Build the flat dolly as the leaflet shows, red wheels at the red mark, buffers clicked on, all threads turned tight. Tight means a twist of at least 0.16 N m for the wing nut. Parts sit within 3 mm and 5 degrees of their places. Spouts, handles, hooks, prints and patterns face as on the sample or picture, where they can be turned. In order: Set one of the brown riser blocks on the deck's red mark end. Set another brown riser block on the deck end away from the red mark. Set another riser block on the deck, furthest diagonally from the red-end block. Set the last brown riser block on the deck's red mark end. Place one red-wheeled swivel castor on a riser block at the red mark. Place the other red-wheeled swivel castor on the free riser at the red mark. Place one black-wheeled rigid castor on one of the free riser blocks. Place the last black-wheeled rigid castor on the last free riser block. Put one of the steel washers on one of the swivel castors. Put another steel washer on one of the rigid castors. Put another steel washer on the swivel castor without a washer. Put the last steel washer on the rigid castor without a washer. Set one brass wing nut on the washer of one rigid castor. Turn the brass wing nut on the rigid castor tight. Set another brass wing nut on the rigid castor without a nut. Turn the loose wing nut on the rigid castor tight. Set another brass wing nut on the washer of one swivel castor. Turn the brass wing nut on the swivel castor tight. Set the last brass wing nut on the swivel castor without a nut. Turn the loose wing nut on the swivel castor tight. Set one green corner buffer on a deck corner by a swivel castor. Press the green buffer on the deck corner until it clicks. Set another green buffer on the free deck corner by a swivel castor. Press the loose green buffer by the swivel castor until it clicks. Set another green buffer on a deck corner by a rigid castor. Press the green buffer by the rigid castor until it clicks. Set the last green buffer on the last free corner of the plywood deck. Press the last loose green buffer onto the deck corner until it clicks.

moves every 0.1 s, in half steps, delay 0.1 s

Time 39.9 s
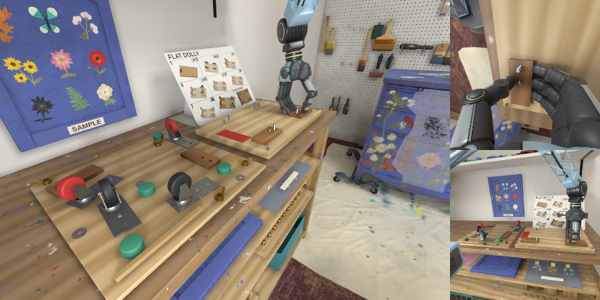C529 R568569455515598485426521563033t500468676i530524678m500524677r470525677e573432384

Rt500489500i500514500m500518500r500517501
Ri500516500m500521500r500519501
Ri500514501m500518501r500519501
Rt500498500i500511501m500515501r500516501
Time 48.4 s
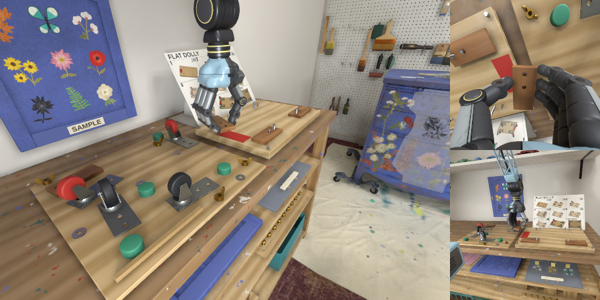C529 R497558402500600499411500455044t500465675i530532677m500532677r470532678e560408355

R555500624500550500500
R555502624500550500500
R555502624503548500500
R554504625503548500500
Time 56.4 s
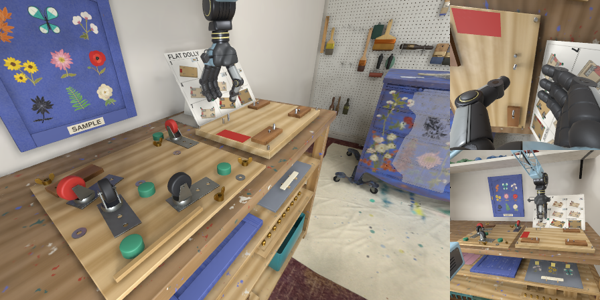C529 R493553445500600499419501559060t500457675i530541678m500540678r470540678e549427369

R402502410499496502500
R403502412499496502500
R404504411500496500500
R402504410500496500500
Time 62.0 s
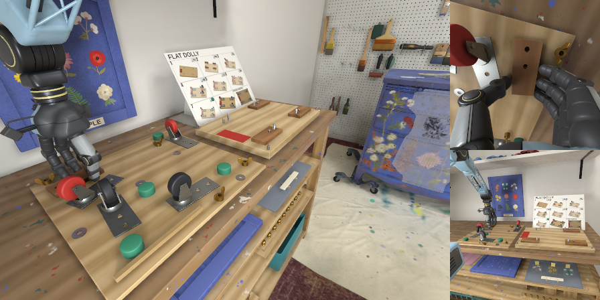C529 R407575361500600499412501548049t500461676i530535678m500533678r470531678e501444329

Rt500501500i500495500m500496501r500501500
R500510503t500502499i500499500m500501500r500499500
Rt500512497i500496499m500496499r500495499
Rt500521494i500492497m500492497r500490497
R502508501t500525493i500489497m500489497r500488497
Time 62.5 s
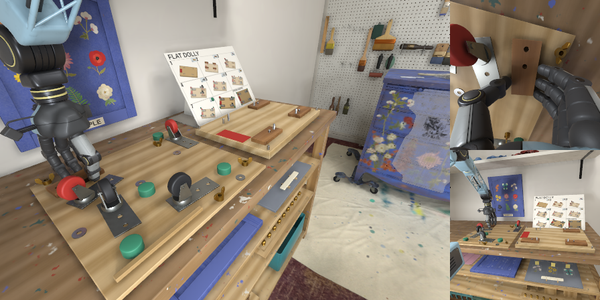C529 R407575361500600500412500548046t500462676i530532678m500531678r470530678e501444329

Rm500489497r500488497
Ri500488497m500489497r500488497
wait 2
R502502501
R503494502
R504490505500502500500
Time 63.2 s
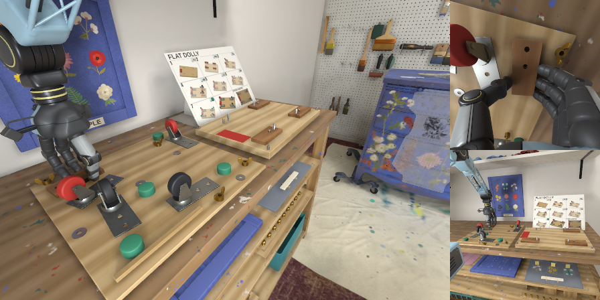C529 R407574361500600500412500548044t500463675i530532678m500531678r470529678e501443329

R509488509500508500500
R520480517500522500500
R532464527500536500500
R549440542499554502500
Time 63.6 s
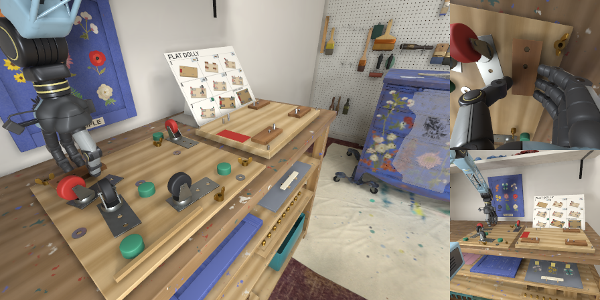C529 R410571363500600500418500557044t500463675i530532678m500531678r470529678e502441328

R562432551497570500500
R571428559498580499500
R574434562498584499500
R577448561498586499500
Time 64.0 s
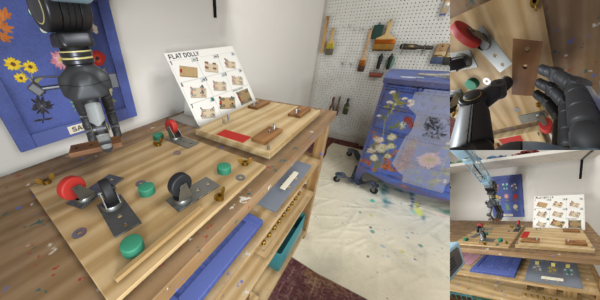C529 R423556373500600500456500590044t500463675i530532678m500531678r470529678e510430327

R579466562498586499500
R577484561498586499500
R574496562497584500500
R576502563497584500500
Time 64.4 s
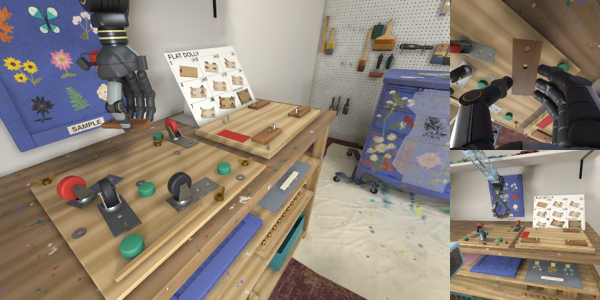C529 R438550385499600499517501599044t500463675i530532678m500531678r470529678e516422326

R577504564498586499500
R577504561498586499500
R575504560500584500500
R577502561500584500500
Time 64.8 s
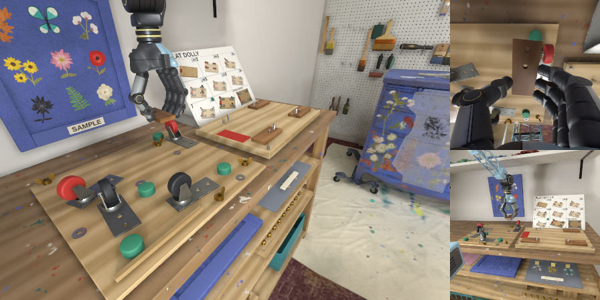C529 R456550399498600499576503565044t500463675i530532678m500531678r470529678e518420328

R574502562500586500500
R574504562500586500500
R576506563500586500500
R577508561500586500500
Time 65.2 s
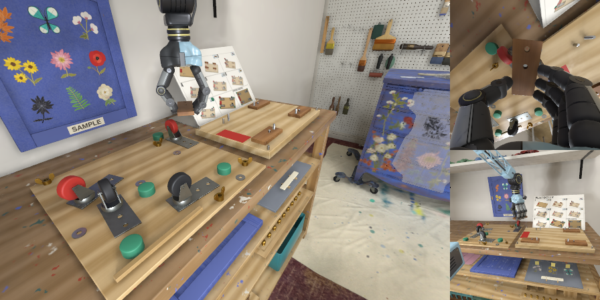C529 R469550410497600500599503516044t500463675i530532678m500531678r470529678e519421329

R575514560500584500500
R565526553502574501500
R556538546502564501500
R541540536500548500500
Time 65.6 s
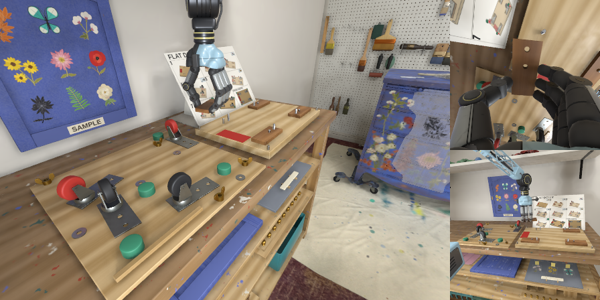C529 R484553422497600502592504460044t500463675i530532678m500531678r470529678e518424333

R529538525501532498500
R514528515501516498500
R504518505
R500508503
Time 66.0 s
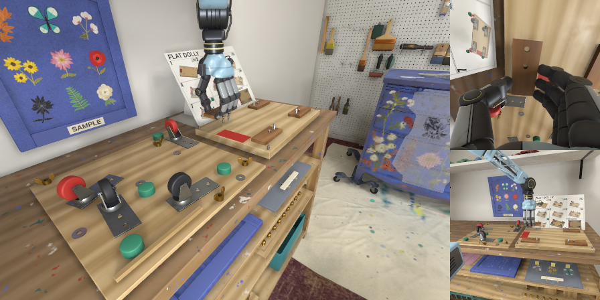C529 R489559426497600502581503442044t500463675i530532678m500531678r470529678e515429337

R500504503500500500500
hold
hold
R499502502
hold
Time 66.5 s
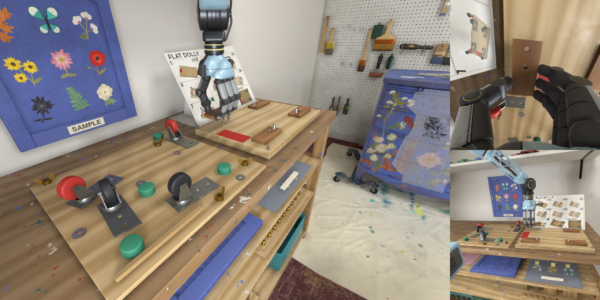C529 R489560426497600502581504442044t500463675i530532678m500531678r470529678e515429337

R499502502
Rm500488497r500487497
hold
R499504502
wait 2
R499504504
R500506507498500499500
R501510508497500498500
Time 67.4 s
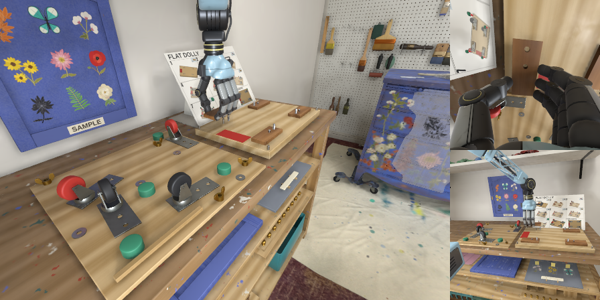C529 R489560426497600503581504442044t500463675i530532678m500531678r470529678e515429337

R503512510495500497500
R501512508495500497500
R501512508
R501512508497500498500
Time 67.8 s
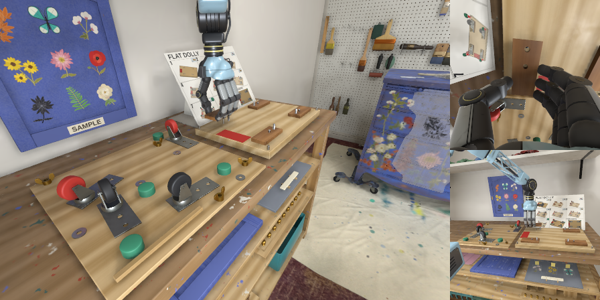C529 R490561427499600500581500442044t500463675i530532678m500531678r470529678e514432339

R501508506
R499508504
R499508502
R500510503
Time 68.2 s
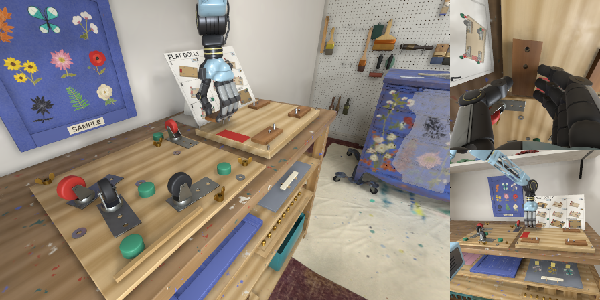C529 R490563428500600498581499442044t500463675i530532678m500531678r470529678e514434340

R500514503
R500514503
R499516502
R499516502
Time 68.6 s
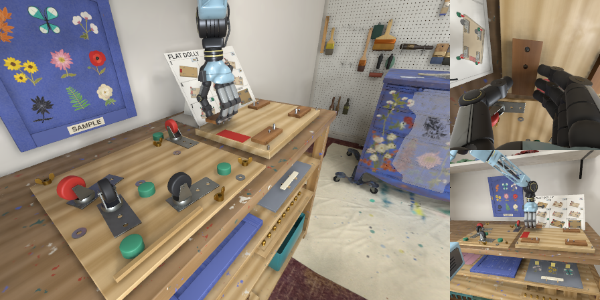C529 R490565428500600498581499442044t500463675i530532677m500531678r470529678e513435341

R500516503
R499514502
R499514502
R499514502
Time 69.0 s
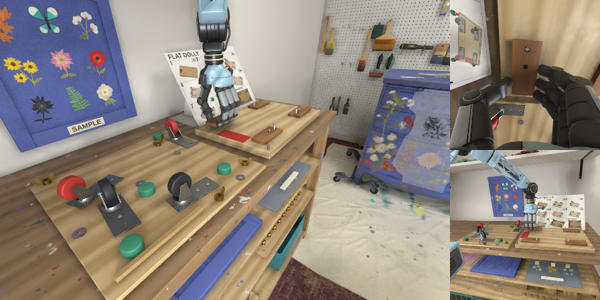C529 R490567428500600498581499442044t500463675i530532677m500531678r470529678e513436342

R499516502499500502500
R498514503
R502500501500500500500
R500496503
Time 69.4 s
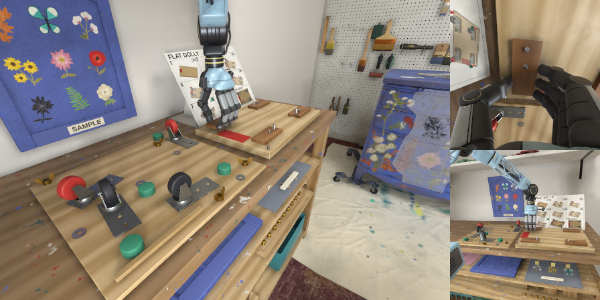C529 R490569428500600498581499441044t500463675i530532677m500531678r470529678e513437343

hold
hold
R499502502
hold
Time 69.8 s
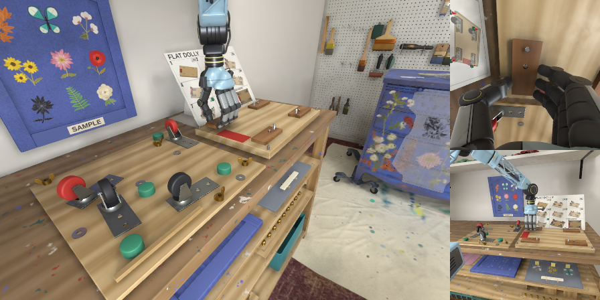C529 R490569428500600498581499442044t500463675i530532677m500531678r470529678e513436342

Rt500516497i500492499m500491498r500491498
Rt500505499i500498499m500497499r500497499
Rt500499500i500501500m500501500r500501500
hold
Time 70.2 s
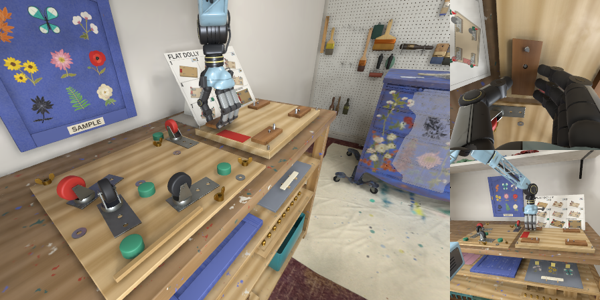C529 R490568428500600498581499442046t500462676i530533678m500531678r470530678e513436342

R498504503i500501500m500501500r500501500
Rt500500499i500501500m500501500r500501500
Rt500497500i500503500m500504500r500504500
Rt500494500i500508500m500509500r500509500
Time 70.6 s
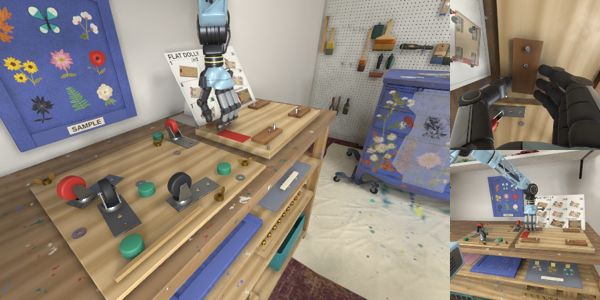C529 R490569428500600498581499442048t500461675i530534678m500532678r470531678e513436342

Ri500507500r500510500
Rt500497500
hold
hold
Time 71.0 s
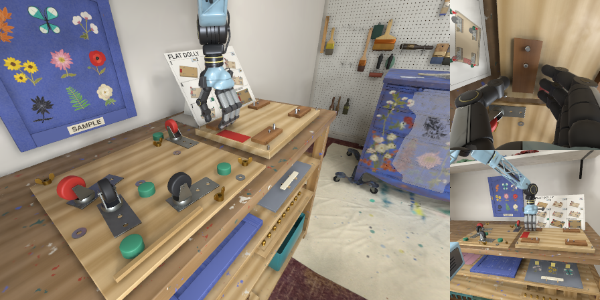C529 R490569428500600498581499442061t500457675i530541678m500541678r470541678e513436342

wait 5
R500504503
hold
hold
Ri500501501
R497500500t500496501i500505501m500504501r500504500
R492494494t500492501i500508501m500508501r500508500
R478480480500498500500t500489500i500510500m500511500r500511500
R463466462t500488500i500511500m500512500r500512500
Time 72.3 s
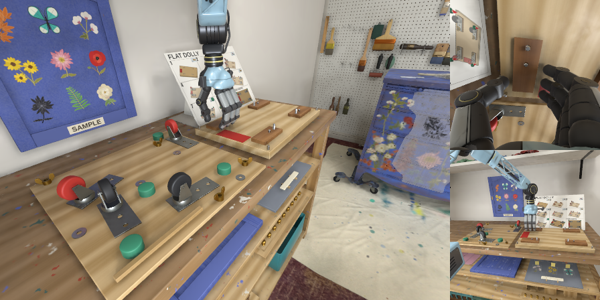C529 R489568427500600498581499442067t500454676i530545679m500544678r470544678e513436342

R445454442500496500500t500488500i500512500m500512500r500512500
R431450425500494500500t500487500i500512500m500512500r500512500
R420452412500492500500t500487500i500512500m500512500r500512500
R414462406500492500500t500487500i500512500m500512500r500512500
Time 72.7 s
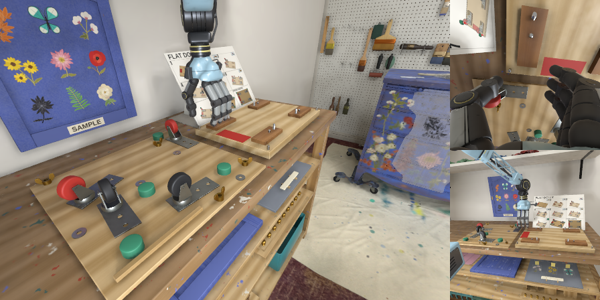C529 R479559416500600499583500444094t500441676i530558679m500558679r470558678e512429330

R413478405498494499500t500490500
R412492406498494499500i500505499m500505499
R410500405500492500500
R411502404500492500500
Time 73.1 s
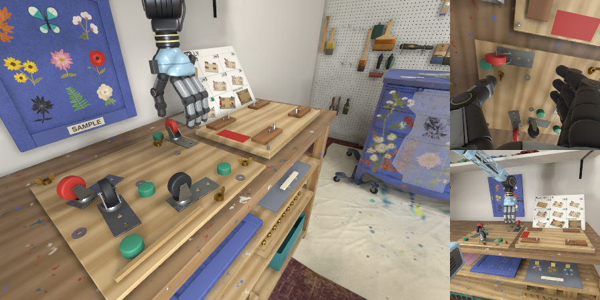C529 R461553396500600499585500448117t500429676i530569679m500569679r470570679e509425315

R411502404500492500500
R413504405499492502500
R412504406499492502500
R413504405500494500500
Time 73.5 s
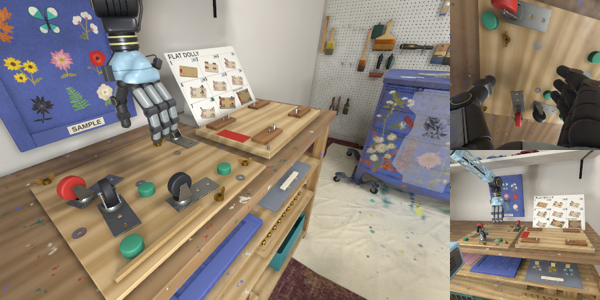C529 R443553375500600500588500453119t500428676i530570678m500570678r470570678e505425302

R410504405500494500500
R413504408500494500500
R422504416499494502500
R431506425499494502500
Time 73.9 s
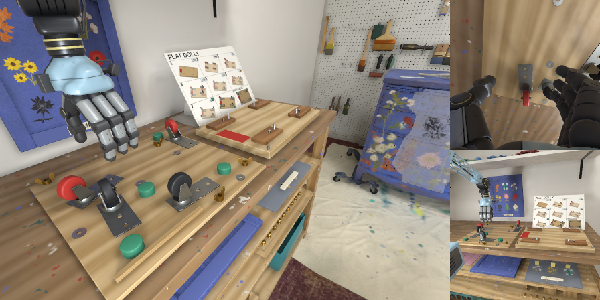C529 R424553355500600500590500457119t500428676i530570678m500570678r470570678e501429291

R447510443499494502500
R465518463
R483518483
R493512493
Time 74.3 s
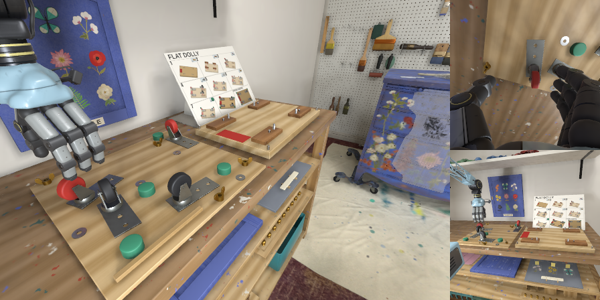C529 R412555342500600500592500460119t500428676i530570678m500570678r470570678e497434285

hold
hold
hold
hold
hold
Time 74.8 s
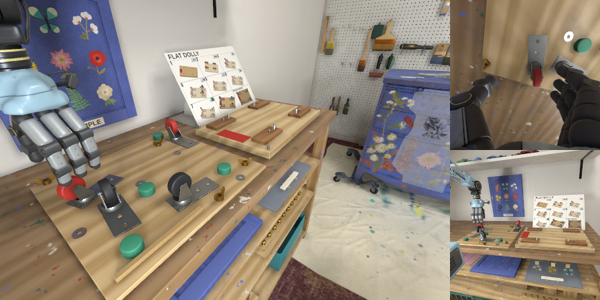C529 R412556341500600500592500460119t500428676i530570678m500570678r470570678e497434285

R502502504
hold
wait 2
R500510500500496500500t500503499i500498500m500497500r500499499
R501520498501492498500t500506499i500495500m500494500r500496499
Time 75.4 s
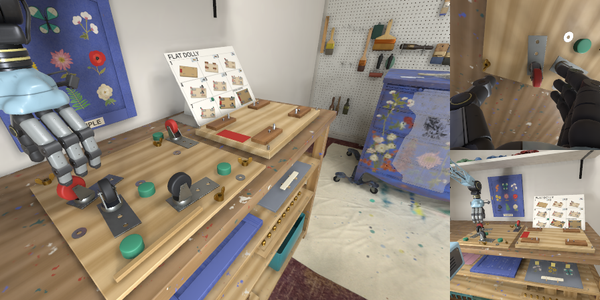C529 R412556341500600500592500461119t500428676i530570678m500570678r470570678e497434285

R501534498t500506500i500495500r500496500
R500544500i500495500m500496500r500495500
R500550503
R500548503
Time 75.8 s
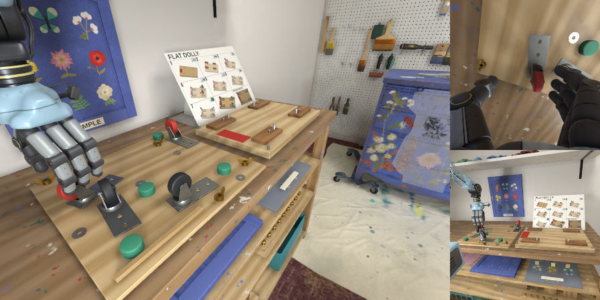C529 R412563341500600500593500464108t500433676i530565678m500565678r470565678e496437285

R502540501t500503501i500496501m500496501r500497501
R502528501t500498500i500499500m500499500r500499500
R502518501t500499500
R500514503t500500499m500501500r500501500
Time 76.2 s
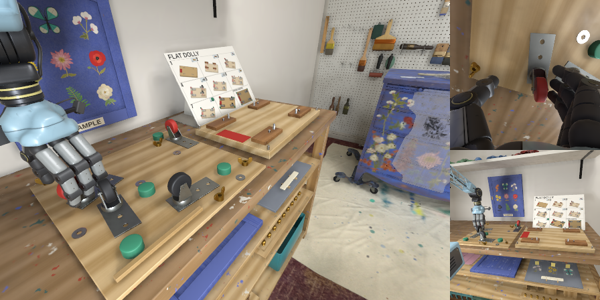C529 R412570340500600500593500464106t500433676i530562678m500562678r470563678e493440285

R500510503i500501500
R502506504
R503504502t500501500
hold
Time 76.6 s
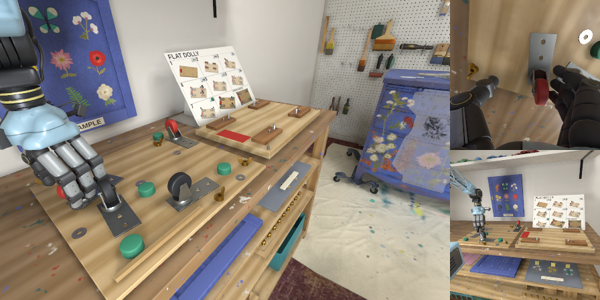C529 R412571340500600500593500464106t500434676i530563678m500564678r470564678e493441286

hold
R500502503
Rt500502500i500498500m500498500r500499500
Rt500505500i500495500m500495500r500495500
hold
Ri500495500m500495500r500495500
Ri500495500m500495500r500495500
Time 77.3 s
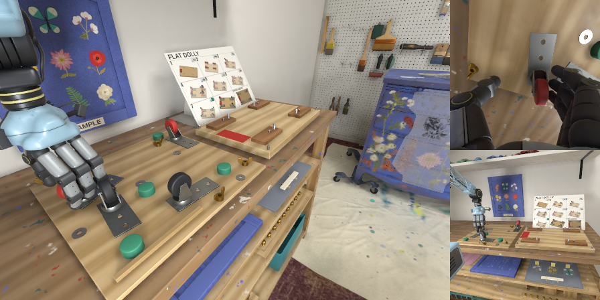C529 R412571340500600500593500463097t500438676i530559678m500559678r470559678e493441286

Rt500502500i500495500m500495500r500495500
Rt500503500i500495500m500495500r500495500
Rt500504500i500495500m500495500r500495500
Rt500504500i500495500m500499500r500495500
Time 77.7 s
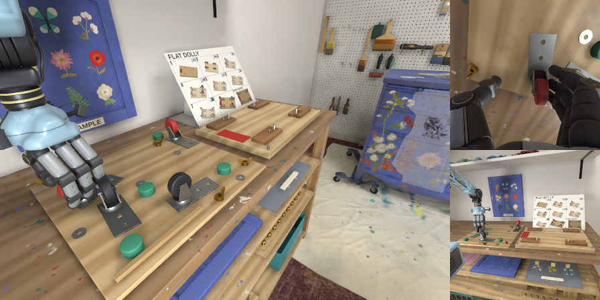C529 R412571340500600500593500463091t500440676i530554678m500555678r470554678e493441286

Rt500504500i500495500r500495500
Rt500504500i500495500m500501500r500495500
Rt500505500i500495500r500495500
Rt500505500i500495500r500495500
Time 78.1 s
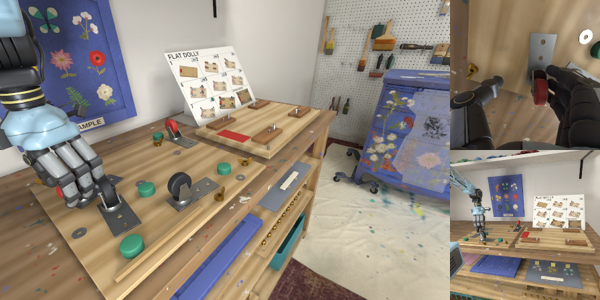C529 R412571340500600500593500463087t500444676i530548678m500554678r470549678e493441286

Rt500505500i500495500r500495500
Rt500505500i500495500r500501500
Rt500505500i500495500r500501500
Rt500505500i500495500r500502500
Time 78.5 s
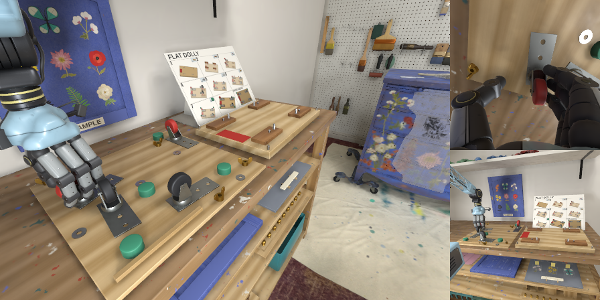C529 R412571340500600500593500464082t500449676i530543678m500554678r470546678e493441286

Rt500505500i500495500
Rt500505500i500495500
Rt500505500i500495500
Rt500505500i500495500
